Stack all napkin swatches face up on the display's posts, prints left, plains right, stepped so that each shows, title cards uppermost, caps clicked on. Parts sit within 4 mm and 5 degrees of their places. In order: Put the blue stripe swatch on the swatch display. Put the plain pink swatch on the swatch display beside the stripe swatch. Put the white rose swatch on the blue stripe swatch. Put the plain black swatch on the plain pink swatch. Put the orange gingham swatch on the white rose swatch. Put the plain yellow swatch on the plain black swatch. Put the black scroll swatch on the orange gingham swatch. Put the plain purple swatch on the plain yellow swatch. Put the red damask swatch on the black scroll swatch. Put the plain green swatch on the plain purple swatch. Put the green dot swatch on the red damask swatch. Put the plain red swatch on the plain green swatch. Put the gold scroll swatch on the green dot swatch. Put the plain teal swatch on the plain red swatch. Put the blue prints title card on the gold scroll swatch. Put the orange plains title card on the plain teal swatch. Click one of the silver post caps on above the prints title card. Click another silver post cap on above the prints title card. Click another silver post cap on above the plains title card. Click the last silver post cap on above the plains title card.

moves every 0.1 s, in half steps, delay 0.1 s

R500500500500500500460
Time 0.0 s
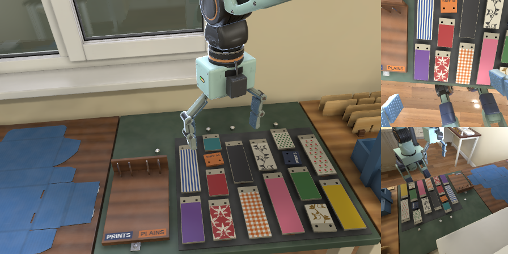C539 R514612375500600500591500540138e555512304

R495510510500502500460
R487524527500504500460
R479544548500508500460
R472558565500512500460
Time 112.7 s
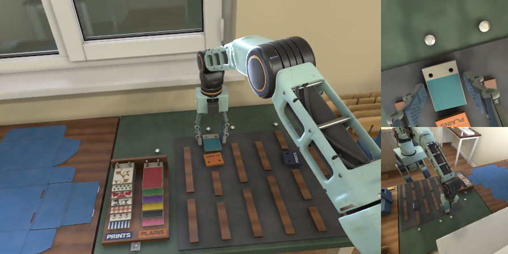C539 R510672444500600500600500507063e535568367

hold
hold
hold
R500496500
R497476499
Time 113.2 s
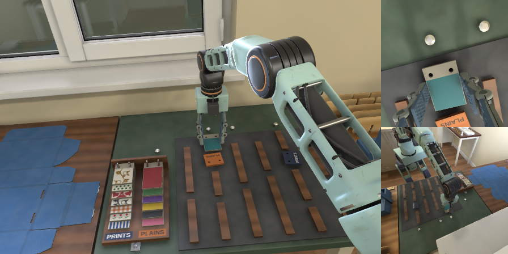C539 R510672444500600500600500507055e535568367

R494450494
R476428478
R459424462
R438444444
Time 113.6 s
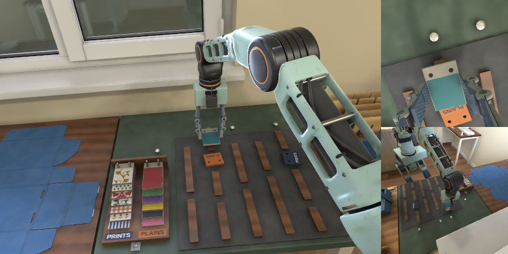C539 R508662442500600500600500507055e535561364

R425472433
R419490429
R419498427500498500500
R419500427
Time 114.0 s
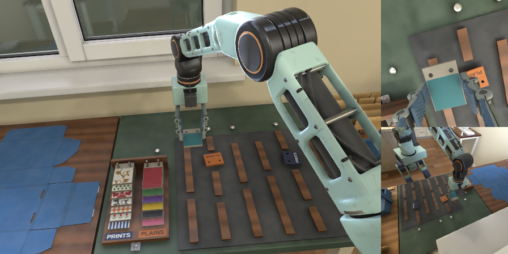C539 R492654429500600500600500507055e528552355

R419500427
R419500429
R425504433498500501500
R442508449
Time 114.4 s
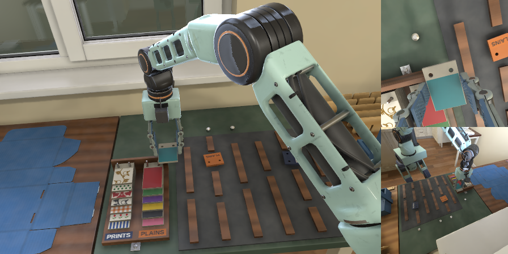C539 R474654413500600501600500507055e520548346

R463512468
R483508486
hold
R502500499
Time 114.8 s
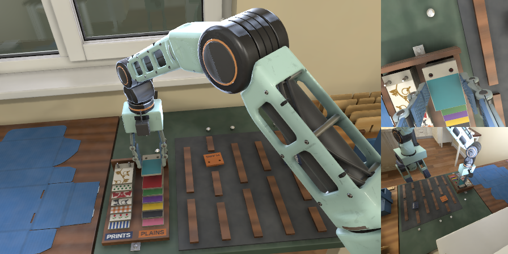C539 R465656405500600500600500507055e515548343

hold
hold
R500502500
R500506500
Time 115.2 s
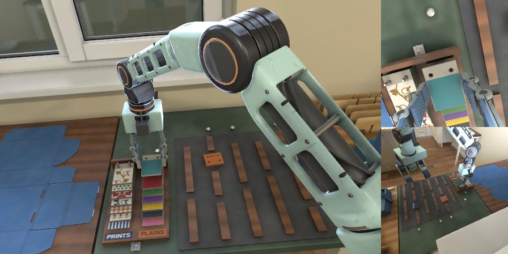C539 R465656405500600500600500507055e516548343

R500508500
R500510500
R500510500
R500508500
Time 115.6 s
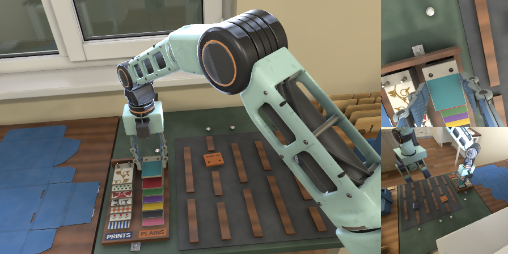C539 R465658405500600500600500507055e515549344

hold
hold
hold
R500510500
R500520500
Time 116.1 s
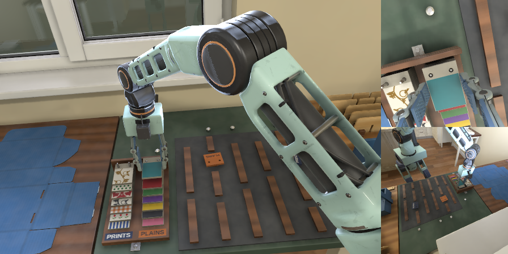C539 R465659405500600500600500507055e515549344

R500518500
R500508500500500500513
R500504500
hold
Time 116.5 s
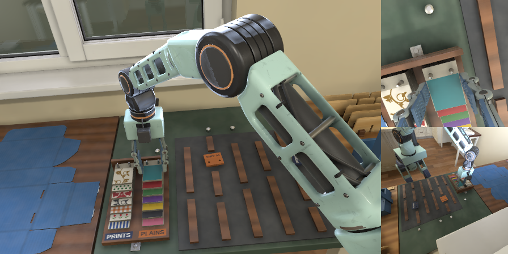C539 R465662405500600500600500507056e514551344

hold
R500496500
R500474500
R504450501
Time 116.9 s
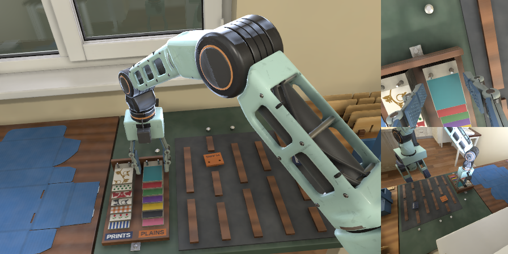C539 R465662405500600500600500507068e514551344

R515428502502494499500
R533424504500488500500
R559452509500478500500
R581490512499470498500
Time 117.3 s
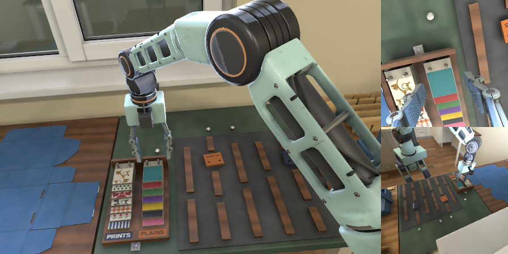C539 R469648405500600500599500512068e519543341

R590512514499466498500
R591516516500464500500
R595518515500464500500
R592518513500466500500
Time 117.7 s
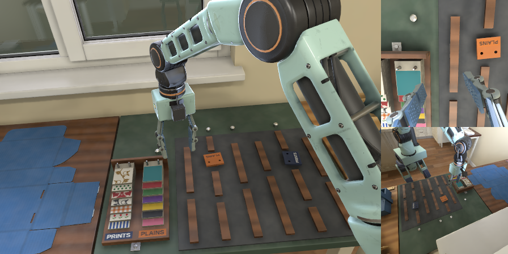C539 R488649408500600501593500536068e530537342

R590516514499466498500
R593516515499466498500
R591518516500466500500
R592518513500466500500
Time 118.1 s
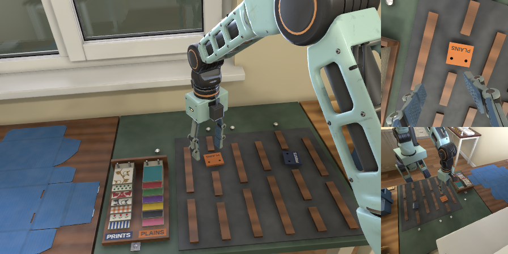C539 R508652411500600500580500560068e541534345

R592516513499466498500
R593516515499466498500
R593518515500464500500
R592518513500466500500
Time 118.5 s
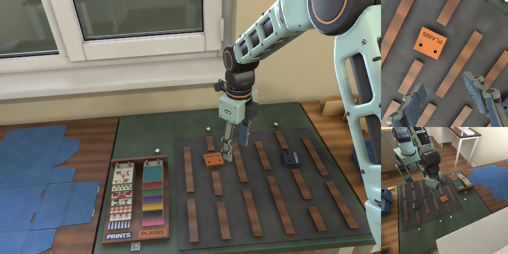C539 R529656414500600500562500579068e552533347

R592518513502466499500
R592518513502466499500
R593518515500466500500
R593516515499466498500
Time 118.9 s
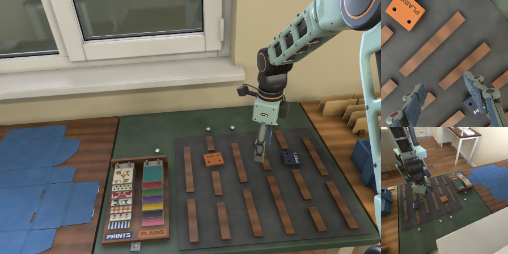C539 R549660417500600500539500592068e563534350

R590516514499466498500
R581518512500468500500
R564520511502476499500
R542520506502486499500
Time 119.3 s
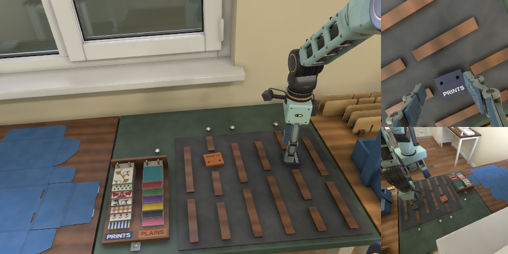C539 R568664420500600499514501599068e575538353

R518512503
R504504501500498500500
R500500500
hold
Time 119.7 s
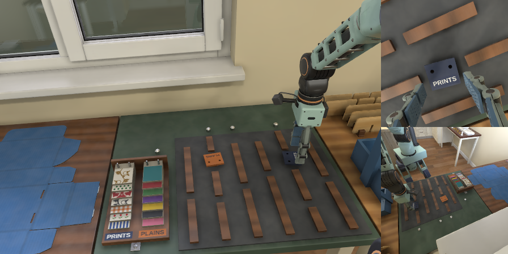C539 R574667420499600500507500600068e578539354

R500502500
R500514500
R500526500
R500524500
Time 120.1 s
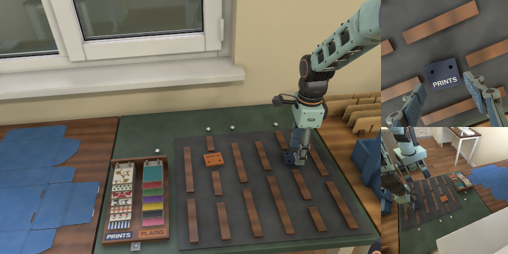C539 R574669420500600500507500600068e578540354

R500512500
R500504500
hold
R500500500501500497478
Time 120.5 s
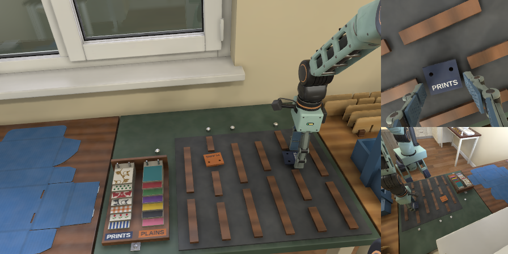C539 R574672420500600500507500600068e578542356

hold
R500500500500500500500
hold
hold
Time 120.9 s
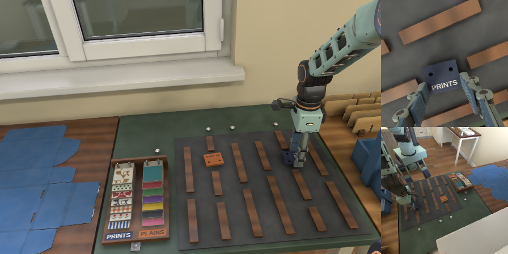C539 R574671420500600500507500600055e578542356

hold
R498496501
R494476500
R485452498500504500500
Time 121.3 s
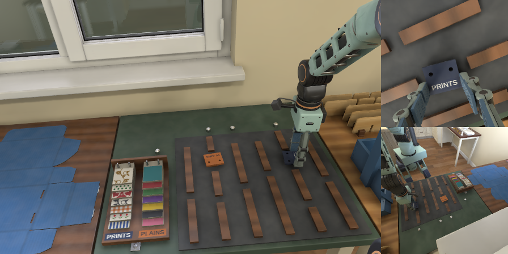C539 R574671420500600500507500600055e578541356

R458438492500514500500
R429440488498522501500
R408458487498528501500
R397480486498532501500
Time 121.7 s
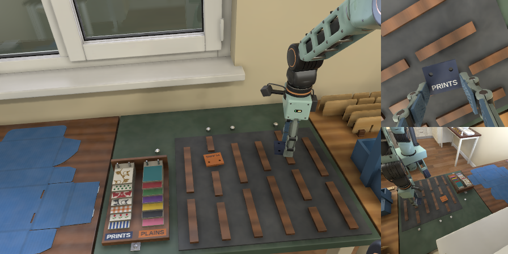C539 R563658419500600500519500598055e573535350

R395492487500532500500
R393494485500532500500
R395496485500534500500
R393496485501534502500
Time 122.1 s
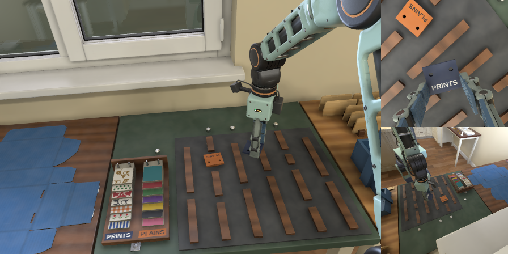C539 R539656416501600500543500590055e560533348

R393496485499532503500
R395496485499532503500
R395496487500534500500
R395496485500534500500
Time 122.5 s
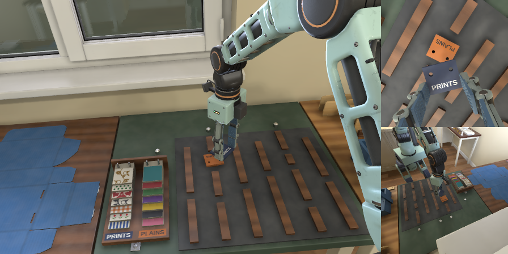C539 R516655413500600500565500576055e547534347

R395496485501532502500
R395496487501532502500
R395494487500534500500
R393496485500534500500
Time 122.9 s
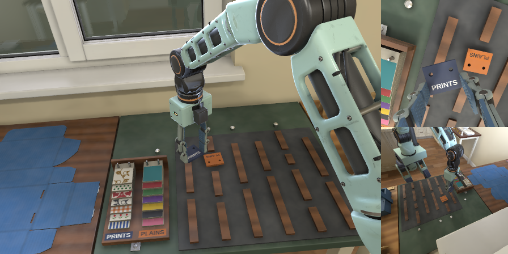C539 R493654410500600500582500558055e534538346

R393496485501534502500
R395496485501532502500
R395496487501532502500
R395496485501534502500
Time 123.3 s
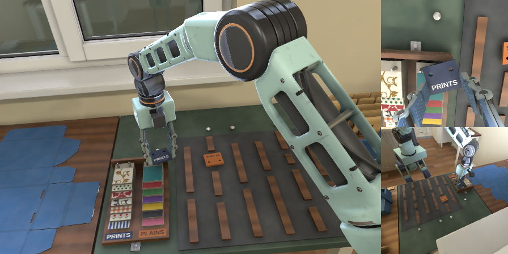C539 R469653407500600500594500535055e521545345

R397500486500534500500
R404504488500530500500
R428516491501522502500
R456522495501514502500
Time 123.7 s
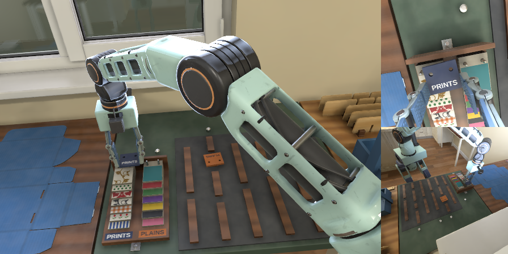C539 R447654404501600500599499512055e507558344

R480514498
hold
hold
hold
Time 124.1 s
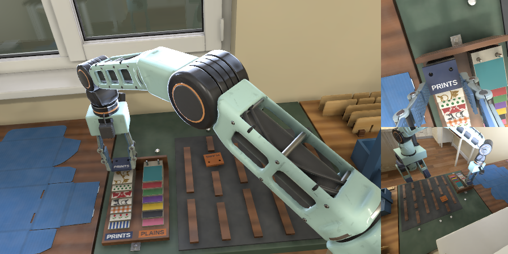C539 R443656403500600500600500508055e504563344

hold
R500502500
R502504499
R502508499
R500510500
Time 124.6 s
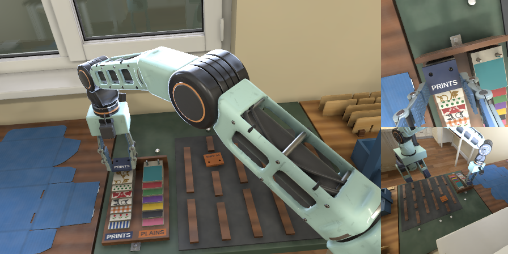C539 R444657403500600500600500508055e504563344

R500510500
R500506500
hold
hold
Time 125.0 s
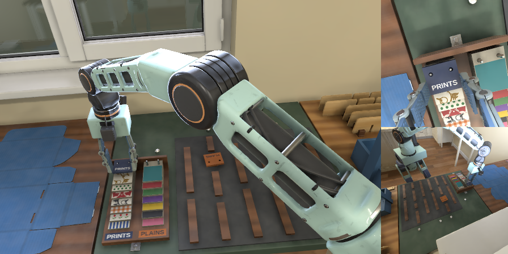C539 R444658403500600500600500508055e504563344

R500508500
R500516500500502500513
R500514500
hold
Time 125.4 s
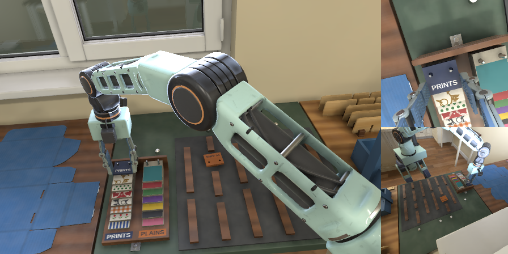C539 R444661403500600500600500507057e504564344

hold
R500494500
R500474500
R503454501500494500500
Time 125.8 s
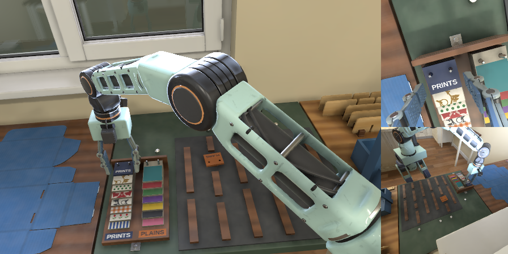C539 R444660403500600500600500507068e504564344

R519448507500472500500
R538458513500450500500
R549480516500434500500
R552500519500426500500
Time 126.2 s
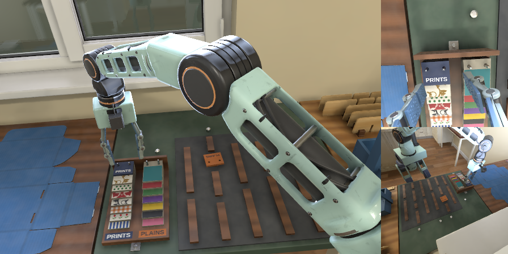C539 R449650405500600500594500533068e508558344

R554510519500424500500
R556512518500422500500
R556510518499422498500
R555510521501422497500
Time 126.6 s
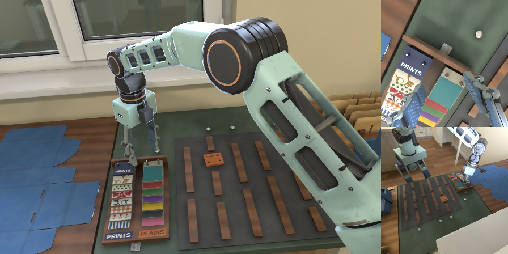C539 R461652409500600500560500580068e517552348

R554510519500422500500
R556510518500424500500
R557510520500424500500
R554510519500422500500
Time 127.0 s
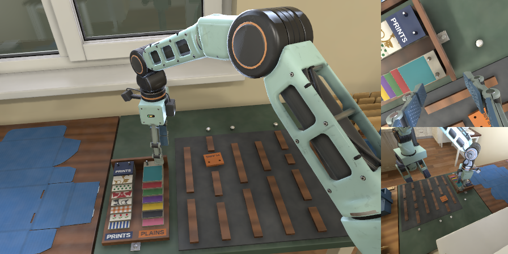C539 R474654413500600500505500600068e526550352

R557510520502422499500
R557510520502422499500
R554510519500424500500
R556510518499422498500
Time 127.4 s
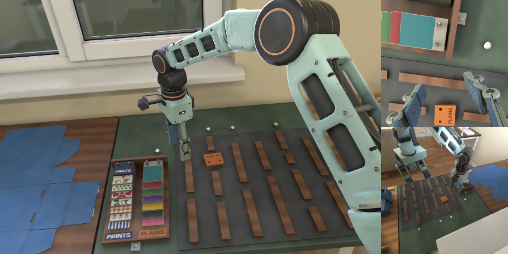C539 R486656418500600500448500585068e536548356

R556510518499422498500
R555510521500424500500
R557512520500422500500
R556512518500424500500
